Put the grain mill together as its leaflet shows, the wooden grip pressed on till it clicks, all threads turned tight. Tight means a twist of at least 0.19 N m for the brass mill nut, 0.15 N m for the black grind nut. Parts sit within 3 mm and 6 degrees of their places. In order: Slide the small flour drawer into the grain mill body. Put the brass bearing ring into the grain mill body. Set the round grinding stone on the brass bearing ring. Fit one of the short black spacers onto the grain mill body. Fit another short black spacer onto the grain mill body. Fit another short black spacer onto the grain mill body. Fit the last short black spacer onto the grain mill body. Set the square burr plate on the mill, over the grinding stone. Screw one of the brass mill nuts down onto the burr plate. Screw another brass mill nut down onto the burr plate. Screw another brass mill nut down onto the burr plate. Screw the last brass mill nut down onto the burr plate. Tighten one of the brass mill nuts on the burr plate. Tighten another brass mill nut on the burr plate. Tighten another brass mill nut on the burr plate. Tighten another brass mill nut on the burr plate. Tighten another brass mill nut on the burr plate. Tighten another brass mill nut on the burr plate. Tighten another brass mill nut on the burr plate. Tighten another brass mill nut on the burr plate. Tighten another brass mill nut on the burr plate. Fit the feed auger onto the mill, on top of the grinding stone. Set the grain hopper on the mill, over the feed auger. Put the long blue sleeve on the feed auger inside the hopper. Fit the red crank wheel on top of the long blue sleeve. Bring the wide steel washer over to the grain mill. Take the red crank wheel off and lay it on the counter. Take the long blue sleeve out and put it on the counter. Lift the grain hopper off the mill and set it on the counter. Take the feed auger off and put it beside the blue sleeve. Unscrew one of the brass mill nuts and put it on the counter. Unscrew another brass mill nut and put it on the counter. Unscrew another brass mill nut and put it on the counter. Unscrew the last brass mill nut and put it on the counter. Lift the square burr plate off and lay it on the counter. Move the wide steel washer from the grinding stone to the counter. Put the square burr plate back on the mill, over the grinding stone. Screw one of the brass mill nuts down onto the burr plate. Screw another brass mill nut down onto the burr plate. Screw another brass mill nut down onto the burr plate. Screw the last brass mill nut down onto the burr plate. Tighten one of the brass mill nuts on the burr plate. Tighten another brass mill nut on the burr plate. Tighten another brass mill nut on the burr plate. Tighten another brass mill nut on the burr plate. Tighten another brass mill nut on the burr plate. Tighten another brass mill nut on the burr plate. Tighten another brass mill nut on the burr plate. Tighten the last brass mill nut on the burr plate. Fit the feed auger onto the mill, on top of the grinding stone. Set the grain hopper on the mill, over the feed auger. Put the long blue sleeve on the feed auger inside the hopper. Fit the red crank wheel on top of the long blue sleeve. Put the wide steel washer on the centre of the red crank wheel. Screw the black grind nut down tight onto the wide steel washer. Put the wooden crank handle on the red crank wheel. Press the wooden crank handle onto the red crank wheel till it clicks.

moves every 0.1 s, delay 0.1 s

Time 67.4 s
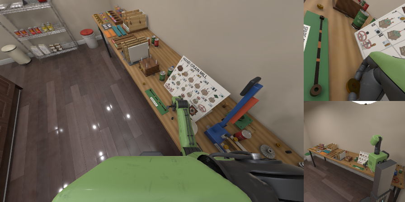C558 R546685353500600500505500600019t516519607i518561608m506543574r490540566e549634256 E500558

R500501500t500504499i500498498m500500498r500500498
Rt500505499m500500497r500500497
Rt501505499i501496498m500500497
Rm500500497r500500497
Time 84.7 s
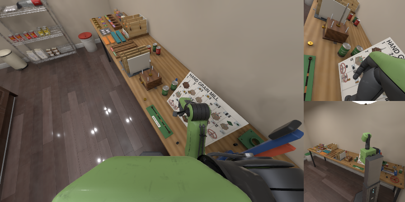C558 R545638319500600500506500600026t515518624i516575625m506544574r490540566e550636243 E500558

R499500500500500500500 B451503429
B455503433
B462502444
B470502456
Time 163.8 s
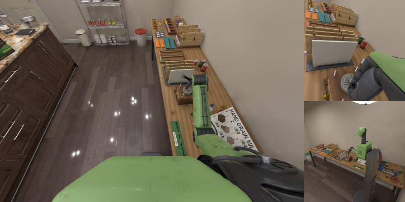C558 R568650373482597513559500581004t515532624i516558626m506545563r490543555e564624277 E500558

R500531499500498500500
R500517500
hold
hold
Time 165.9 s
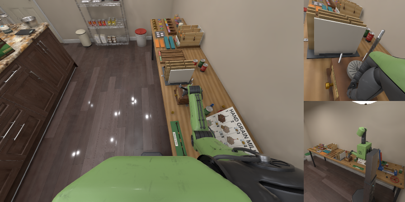C558 R569671374481597512556500583004t515532624i516558626m506545563r490543555e562626273 E500558

R499511500
hold
R500500500
hold
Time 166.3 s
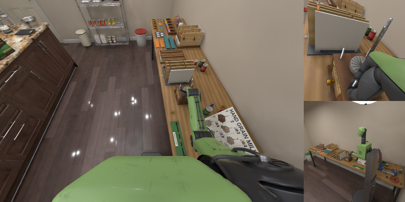C558 R569676374481597513555500584004t515532624i516558626m506545563r490543555e562626273 E500558

hold
hold
R500499500t501505499i501494498
Rt500501500i500499500
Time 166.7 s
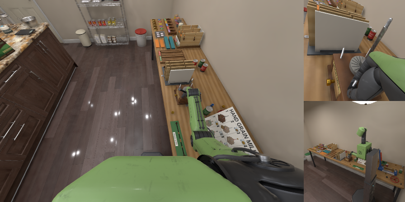C558 R569676374481597513555500584004t515532624i516558626m506545563r490543555e562626273 E500558

R500498500t500499500i500502500
R500494500t500498500i500503500
R500482500500501500500t500496500i499503500
R498470498t500493500i499509500m500500502r500499503
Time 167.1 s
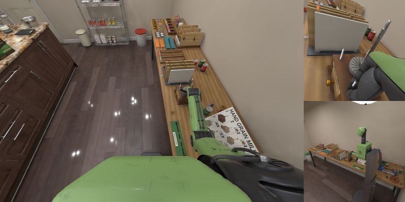C558 R569674374481597513555500584008t515530624i516560626m506545563r490543555e562626273 E500558

R489466487499496498500t500495500i499507499m500498506r500498506
R479469475498491496500t500499500m500499504r500498508
R471478464497486494500m500499507
R469487457496483494500r500499504
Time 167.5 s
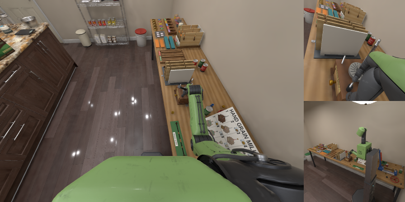C558 R562660365485599509546499589015t515525624i515568625m507544568r490541563e561629266 E500558

R469492453496483493500m500500505
R471490452497483494500r500500502
R474488451498483494500i500499500m500500502
R477486450498484494500
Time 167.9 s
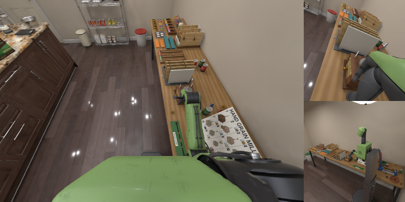C558 R552656347492600503526499597015t515526624i515568625m507543573r490540566e557633255 E500558

R480486453498485495500
R484487460498488496500
R491493477498493497500
R496498492499497499500
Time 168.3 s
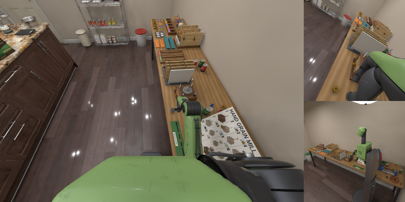C558 R546651328500600500506500600014t515526624i515567625m507543574r490540566e551636239 E500558

hold
hold
B500500499
B500500489
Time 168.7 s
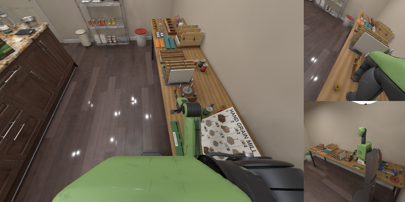C558 R546651328500600500506500600014t515526624i515567625m507543574r490540566e550636238 E500558

B500500472
R501500500 B500500454
B500500442
B500500438
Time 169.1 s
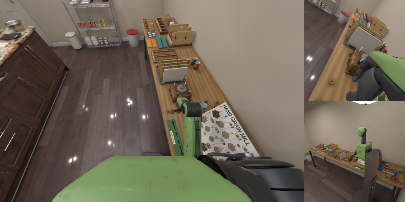C558 R546651328500600500506500600014t515526624i515567625m507543574r490540566e550636240 E500558

B500500443
B500500455
B500500473
B499500490
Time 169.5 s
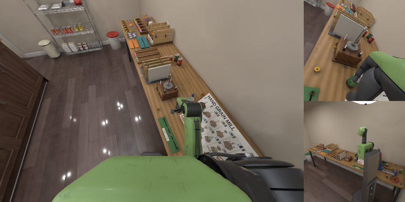C558 R546651328500600500506500600014t515526624i515567625m507543574r490540566e550636240 E500558

R499500501 B496500494
B492500487
B487500476
R501499497 B483501468
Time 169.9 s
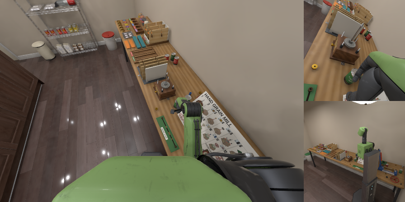C558 R546651328500600500506500600014t515526624i515567625m507543574r490540566e550635239 E500558

B478501459
B474501452
B470501446
R500499499 B467502439
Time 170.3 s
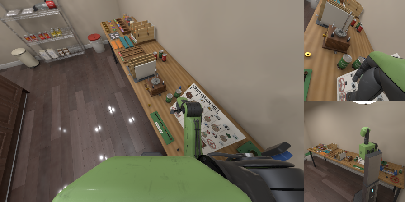C558 R546651328500600500506500600014t515526624i515567625m507543574r490540566e550636241 E500558

B464502433
B461503428
R500500499 B459503424
B457503421
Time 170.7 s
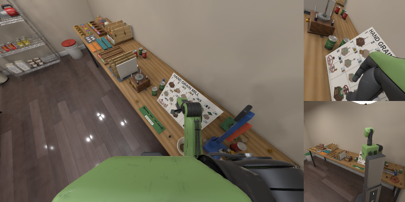C558 R546651328500600500506500600014t515526624i515567625m507543574r490540566e550636238 E500558

B456503419
B454504416
B454504414
B454504416
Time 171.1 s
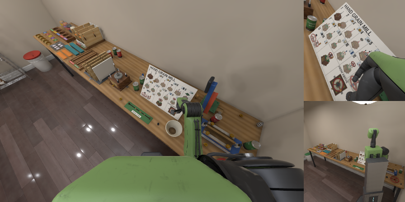C558 R546651328500600500506500600014t515526624i515567625m507543574r490540566e550636242 E500558

B455504417
B455504419
B456504421
B458503425
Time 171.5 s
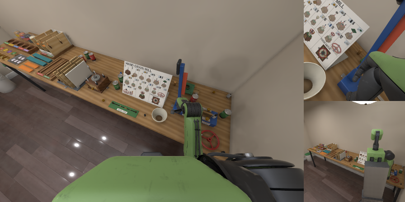C558 R546651328500600500506500600014t515526624i515567625m507543574r490540566e550636242 E500558

B461503429
B464503434
B467503438
B470502446
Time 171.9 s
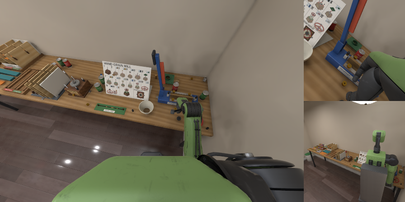C558 R546651328500600500506500600014t515526624i515567625m507543574r490540566e550636242 E500558

B474502454
B478502461
B482501467
B486501475
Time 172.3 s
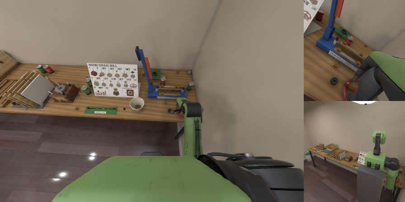C558 R546651328500600500506500600014t515526624i515567625m507543574r490540566e550636241 E500558

R499500502 B491501483
B496501490
hold
hold
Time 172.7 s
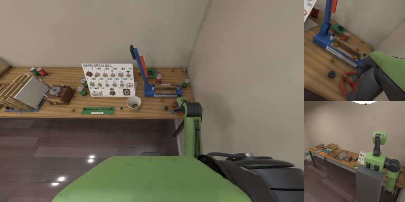C558 R545651328500600500506500600014t515526624i515567625m507543574r490540566e550636239 E500558

hold
hold
hold
hold
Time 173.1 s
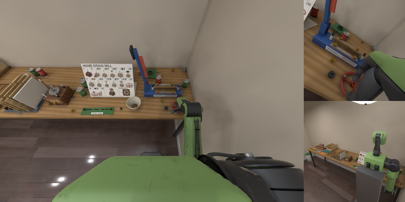C558 R546651328500600500506500600014t515526624i515567625m507543574r490540566e550636239 E500558

hold
R509512509500501498500t500499500i500501500 B500500500
R520523518499502496500
R528531522499502494500
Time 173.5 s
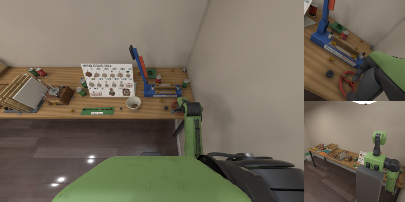C558 R550655332503600499507500600015t515525624i515568625m507543574r490540566e554635241 E500558

R533534523499502494500
R537534521499503494500
R539532519500504494500
R542530516500504494500
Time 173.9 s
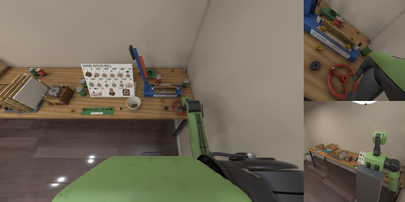C558 R562668339510599497510501599016t515525624i515568625m507543574r490540566e560634244 E500558

R544529513500504494500
R544526511500503494500
R543523508500503495500
R537518505500503496500
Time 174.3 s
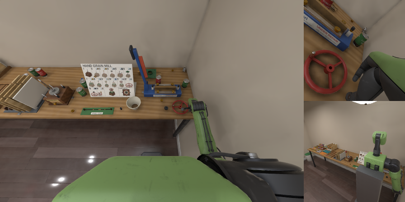C558 R580680345518598496516501599016t515525624i515568625m507543574r490540566e569632249 E500558

R529512503500503497500
R517506501500501498500
hold
hold
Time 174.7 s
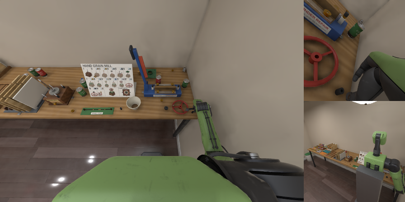C558 R590684346522597496519500598016t515525624i515568625m507543574r490540566e574630251 E500558

R500500499500500500500
hold
R500500500
R500508500500499500500
R500522500500498500500
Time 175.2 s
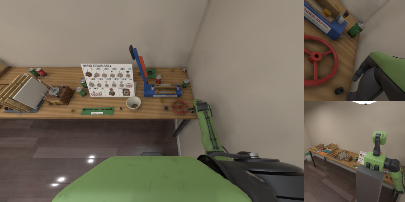C558 R591684346522597496519500598016t515525624i515568625m507543574r490540566e575630251 E500558

R500530499500497500500
R500528500500497500500
R501519500
R500509500
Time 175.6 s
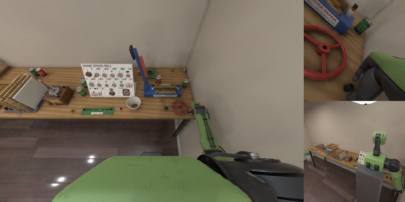C558 R591696346522597496515500599016t515525624i515568625m507543574r490540566e573630253 E500558

hold
hold
hold
Rt500505500i500495500
hold
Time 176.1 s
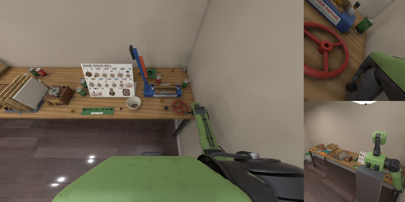C558 R591697346522597497515500599016t515525624i515568625m507543574r490540566e572630253 E500558

Rt500505500i500495500
Rt500505500i500495500
Rt500504500i501495500
Rt500504500i501495500
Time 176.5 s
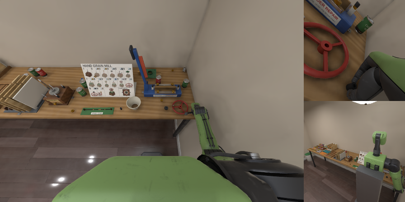C558 R591697346522597496515500599006t515532624i515562626m507543574r490540566e572630253 E500558

Rt500501500i500498500
Rt500505498i500496498r500500499
Rt501509497i501492497m500500497r500500497
Rt502512496i502489496
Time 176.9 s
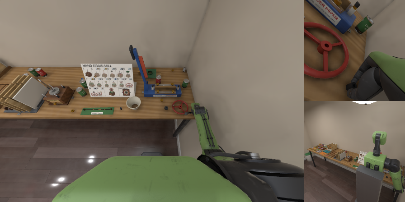C558 R591697346522597496515500599004t515533624i516560625m507543574r490541565e572630253 E500558

Rm500500497r500500497
Rt501510497m500500497r500500497
Rm500500497
Rm500500497r500500497
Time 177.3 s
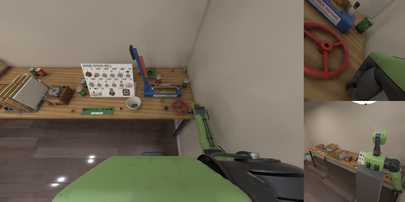C558 R591697346522597496515500599002t515534624i516559625m507544570r490541561e572630253 E500558

hold
R499492500t502510497m500500497r500501497
R498478501500501500500
R491464503
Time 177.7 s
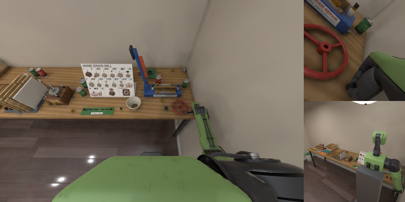C558 R590695346522597497515500599002t515534624i516559625m507544566r490541558e572630253 E500558

R481456506500498500500m500500497r500501498
R474452506500495499500
R471451504499494499500
R471451500499494499500m500501499r500501499
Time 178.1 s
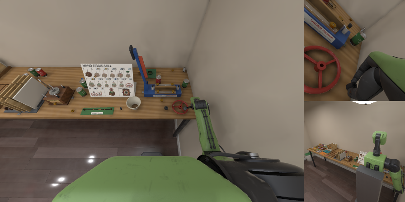C558 R583676348523597498511500599002t515534624i516559625m507544563r490542556e572630252 E500558

R472451496500494499500
R475453492500494499500
R478458490500495499500
R484470491500496499500
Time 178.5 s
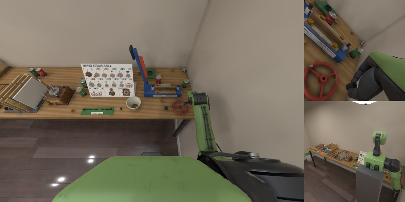C558 R571654345525597500502499600003t515534624i516559625m507545563r490543555e567631253 E500558

R492486495499498500500
hold
hold
hold
